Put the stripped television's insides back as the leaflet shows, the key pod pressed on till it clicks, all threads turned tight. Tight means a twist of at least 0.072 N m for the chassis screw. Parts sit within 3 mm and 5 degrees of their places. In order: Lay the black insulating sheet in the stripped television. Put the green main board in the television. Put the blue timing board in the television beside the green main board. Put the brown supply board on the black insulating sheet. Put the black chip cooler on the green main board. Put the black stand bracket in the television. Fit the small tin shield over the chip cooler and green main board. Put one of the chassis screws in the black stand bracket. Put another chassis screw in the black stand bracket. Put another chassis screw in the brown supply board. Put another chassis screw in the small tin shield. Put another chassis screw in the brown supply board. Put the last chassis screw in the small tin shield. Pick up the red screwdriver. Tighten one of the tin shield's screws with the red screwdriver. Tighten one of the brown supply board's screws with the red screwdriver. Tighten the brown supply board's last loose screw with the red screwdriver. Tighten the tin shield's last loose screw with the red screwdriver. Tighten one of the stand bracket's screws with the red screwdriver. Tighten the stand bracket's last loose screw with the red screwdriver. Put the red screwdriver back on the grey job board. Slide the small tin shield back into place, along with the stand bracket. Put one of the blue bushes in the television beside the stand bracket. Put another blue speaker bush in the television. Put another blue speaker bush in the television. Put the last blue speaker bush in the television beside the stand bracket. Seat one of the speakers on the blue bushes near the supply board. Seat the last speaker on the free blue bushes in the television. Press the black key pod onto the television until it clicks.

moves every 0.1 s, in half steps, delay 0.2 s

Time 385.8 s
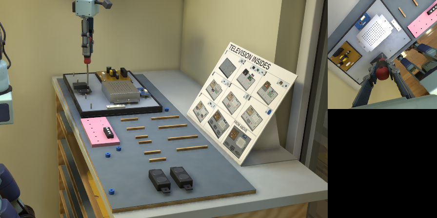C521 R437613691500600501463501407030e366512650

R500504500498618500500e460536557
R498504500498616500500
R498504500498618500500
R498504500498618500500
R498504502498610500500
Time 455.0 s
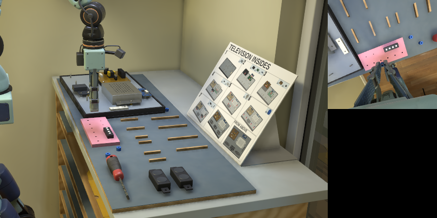C521 R451639623501600499527499404012e390505619

R475500604502482502500
R475500604502482502500
R475502604502482502500
R477502604502482500500
R477506602502482500500
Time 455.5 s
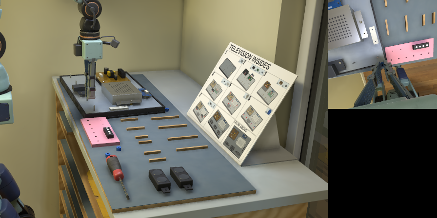C521 R444639649501600499541499409012e389506625

R480518584502486500500
R485526565504492500500
R493526539
R497520514
R500512502
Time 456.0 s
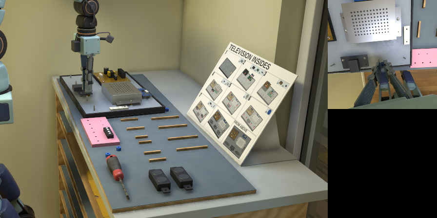C521 R439643672501600500552500415012e393509635

R500506500
hold
hold
hold
hold
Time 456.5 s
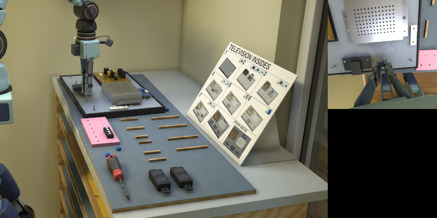C521 R439646673501600501552500415012e394509636

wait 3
R500502498498500500500
R500506498
R500508500
R500510500
R500512500
R500512500
R500512498
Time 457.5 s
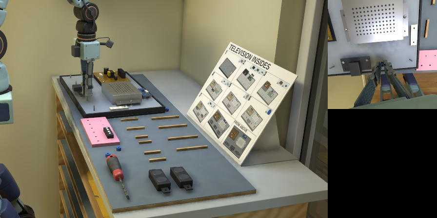C521 R439648672500600500552500415012e395510637

R500512498
R500512500
R500512500
R500510500
Re499502508
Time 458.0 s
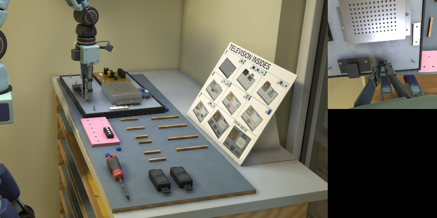C521 R439651672500600500552500415012e397511639

hold
hold
R500500500500498500510
hold
hold
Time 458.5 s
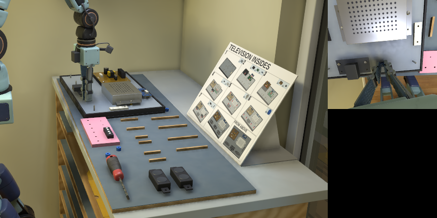C521 R439652672501600500553500415016e397512640

R500500500
hold
hold
R500490500
R502478500
R502460496
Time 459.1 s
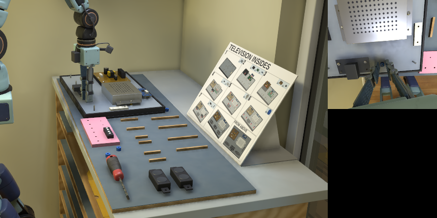C521 R439651672501600500553500415022e396511640

R503450486500502500500
R511456457500504500500
R521470428500504502500
R526484410500506502500
R527494402498508500500
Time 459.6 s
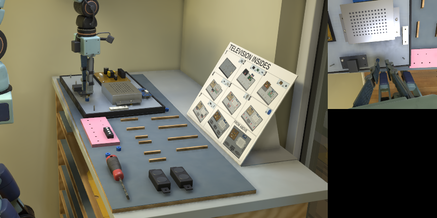C521 R441640663501600501551500414022e390507630

R529498396498506500500
R531500396498506500500
R529502398498508500500
R529502398498508500500
R531500396498508500500
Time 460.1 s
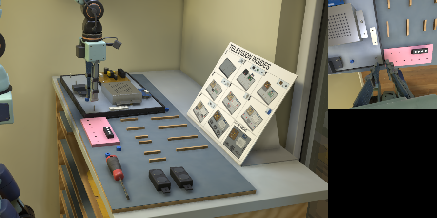C521 R449640635500600501545500411022e391506621

R531500398498506500500
R529500398498506498500
R531500398498508498500
R531500398500508500500
R531502398498506500500
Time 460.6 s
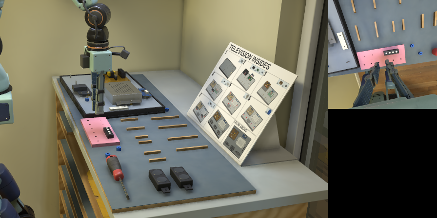C521 R458639606500600500539500408022e397507616

R529502398498508500500
R529506398498508498500e547520483
R527518406498506498500
R524532418498506498500
R516540447
